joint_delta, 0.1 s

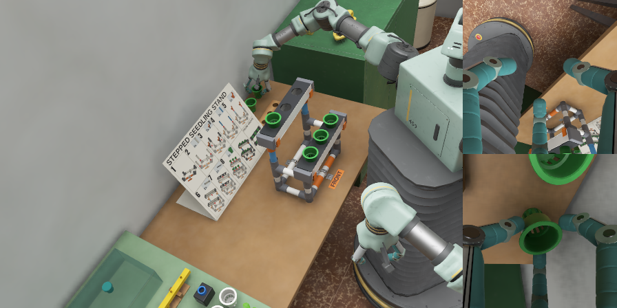R joints 112 89 -138 74 -111 63 -145, 355 -734 47, 16 -23 -96, 45 -85 28, 47, tips 0 -29 146, 28 16 147, -29 16 147. L joints 94 52 -72 118 -124 131 33, 415 237 271, -1 -6 -100, 98 21 -2, 62, tips 0 39 146, 34 -19 146, -34 -20 146. Torso joints 330. Base. Camera 747 670 1329, -9 -65 -75, -91 36 -20

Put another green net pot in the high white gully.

R500500500500500500500498t500504500i500500500m500500500 L500500500500500500500499t500499500i500500500m501500500 B500500500
